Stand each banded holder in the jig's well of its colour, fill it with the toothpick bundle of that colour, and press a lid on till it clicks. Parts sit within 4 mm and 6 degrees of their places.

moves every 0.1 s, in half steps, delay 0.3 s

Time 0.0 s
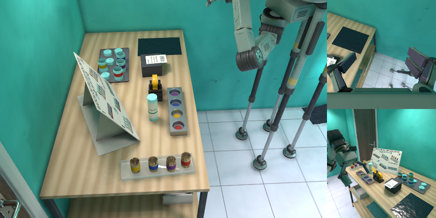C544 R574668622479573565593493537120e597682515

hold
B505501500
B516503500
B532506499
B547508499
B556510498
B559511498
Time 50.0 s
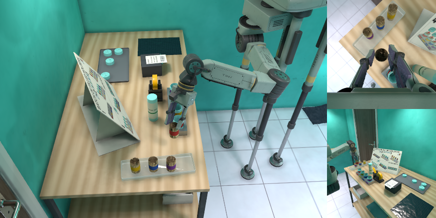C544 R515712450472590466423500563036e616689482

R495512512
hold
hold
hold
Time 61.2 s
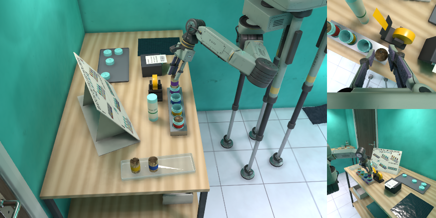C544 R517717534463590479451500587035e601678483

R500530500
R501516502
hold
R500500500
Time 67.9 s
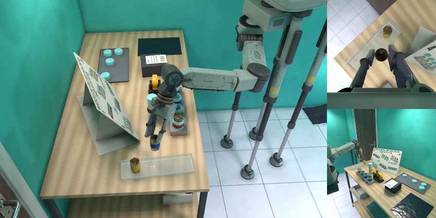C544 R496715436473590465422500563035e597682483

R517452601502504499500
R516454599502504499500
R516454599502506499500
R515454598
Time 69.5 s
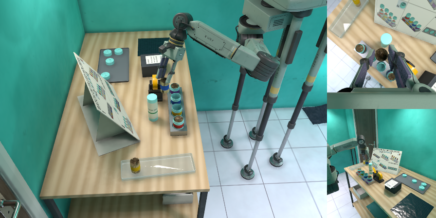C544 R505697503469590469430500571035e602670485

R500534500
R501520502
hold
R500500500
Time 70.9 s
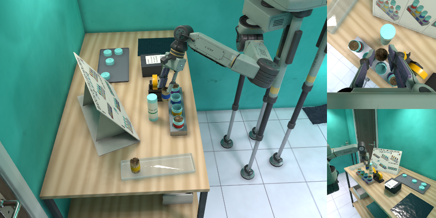C544 R506711504469590469430500571035e604677483

R532510529
R518518518
R506524508
R501528502
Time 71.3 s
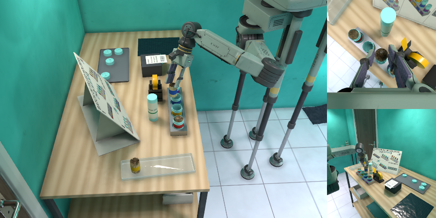C544 R516711513468590469430500571035e608676483

R500534500
R500540500
R500544500
R500548500
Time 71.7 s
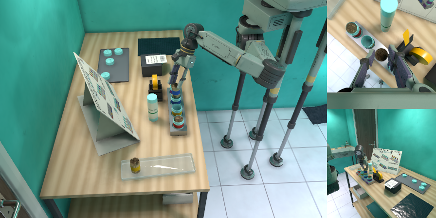C544 R518716516469590469430500571035e609678483

R500542500
R500532500e501522497
R503518501
hold
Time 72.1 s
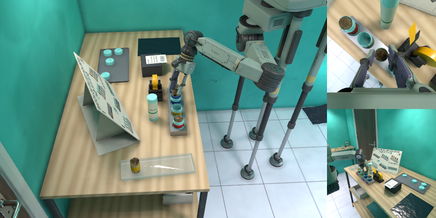C544 R518725515469590469429500571035e610682482

R500498500
hold
hold
hold
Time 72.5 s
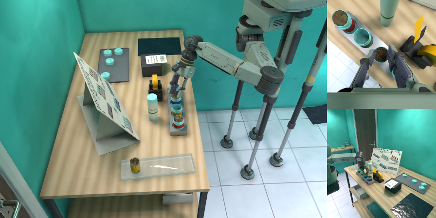C544 R518729516469590469430500571035e610685482

R500500500500500500510
hold
hold
hold
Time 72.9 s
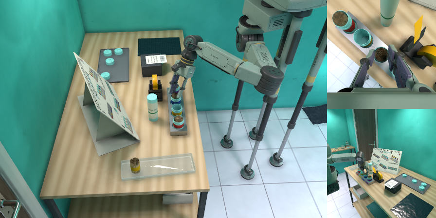C544 R518729516469590469430500571035e610685482

R501494497
R498480492
R498472470498500501506
R495474436
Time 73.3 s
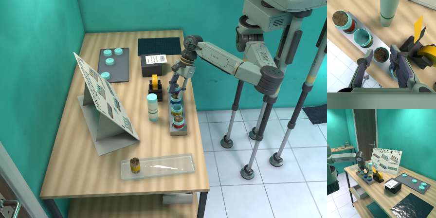C544 R518729516469590469430500571045e610685482

R493478405499498503500
R492480390
R492480384498498501500
R489482383498498501500
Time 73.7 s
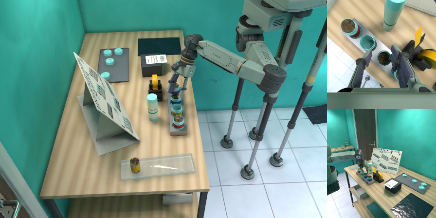C544 R518724509469590469430500571051e613684482

R484484385497498504500
R479486385
R468488386496498502500
R458492392496496502500
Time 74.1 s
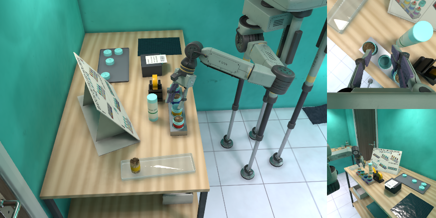C544 R516720486469589468429500570051e621685483

R447498397
R438500401496498502500
R428504404496498502500
R421508412496498504500
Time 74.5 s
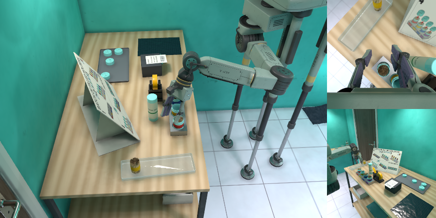C544 R512718465468589467428500569051e618685482

R417510418496498504500
R413510418
R413512423496498502500
R417510427495498503500
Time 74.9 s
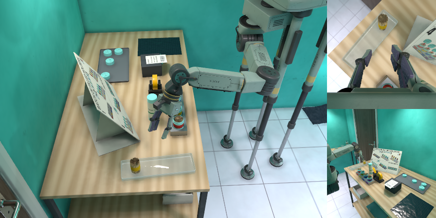C544 R500719445468589466426500568051e604685482

R431514442
R459520467
R482520487496498502500
hold
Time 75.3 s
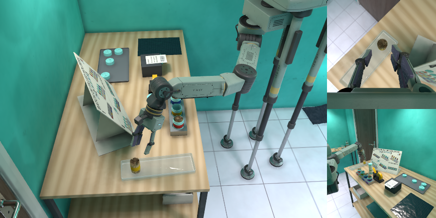C544 R481722426468588465426500567051e581685486

hold
hold
hold
R498502501
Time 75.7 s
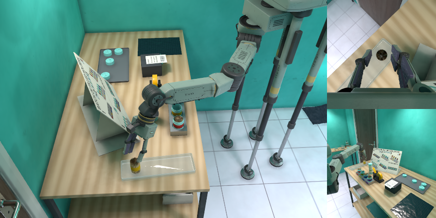C544 R476725421467587463425500566051e573687489

hold
hold
hold
R500508500
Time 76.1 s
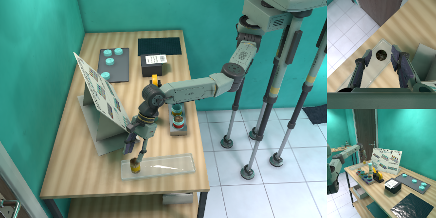C544 R476725421467587462425500566051e573687489

R500516500
R500526500
R500530500
R502528499
R500520500500500500476
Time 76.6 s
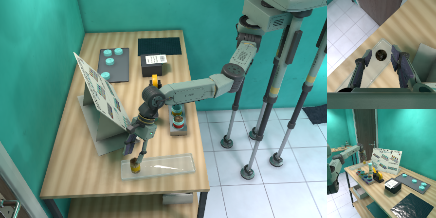C544 R476727421467587462425500566051e573687489

R501510502
hold
R500500500
hold
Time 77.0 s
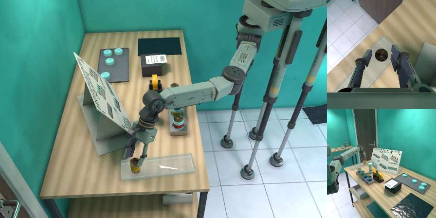C544 R476732421467587462425500566049e574690489

hold
hold
hold
hold
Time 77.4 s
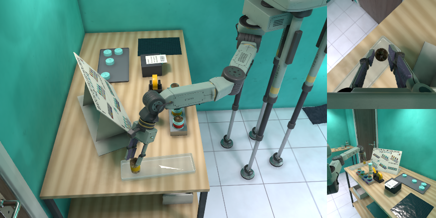C544 R476732421467587462425500566035e574690488

R501486502
R502468504
R509442518500502500500
R520428535
R531428558500504500500
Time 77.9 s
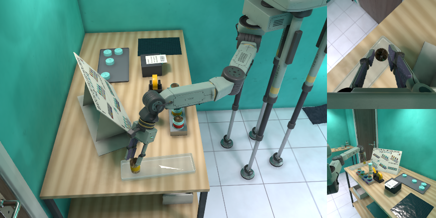C544 R476732421467587462425500566035e574690488

R543442579e576482478
R550456591502504499500
R551462593502506499500
R551466598504506498500
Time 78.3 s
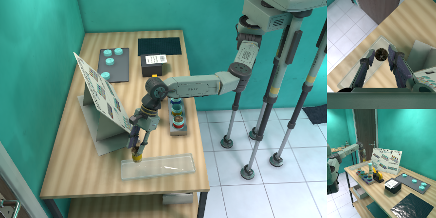C544 R479719428466586462426500567035e581684486

R551472598504506498500
R551480600
R551488600502504499500
R553494603502506499500
